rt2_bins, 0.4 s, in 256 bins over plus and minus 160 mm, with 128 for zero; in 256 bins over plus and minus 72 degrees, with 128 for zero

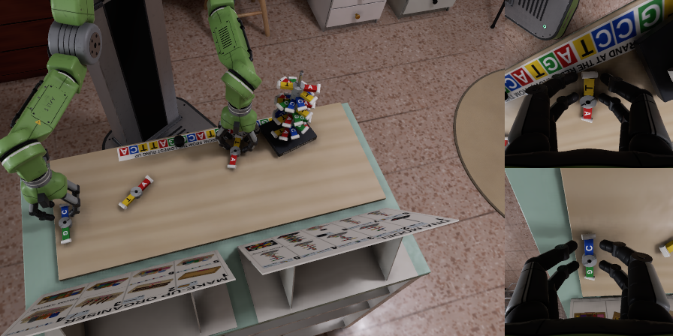R 299 -512 52, 4 -2 -100, 54 84 0, 32, tips 19 -24 146, 18 24 147, -18 24 147, -18 -24 147. L 457 -49 28, 2 -4 -100, 82 57 0, 32, tips 18 24 147, 18 -24 147, -18 -24 147, -18 24 146. Base. Camera 907 -552 1063, -30 40 -87, 73 69 6

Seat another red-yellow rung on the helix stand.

0 128 128 128 128 128 128 189 128 128 128 128 128 128 128 128 128 128 128 128 128 128 128 128 128 128 217 128 123 128 128 133 128 128 133 128 128 123 128 128 128 128
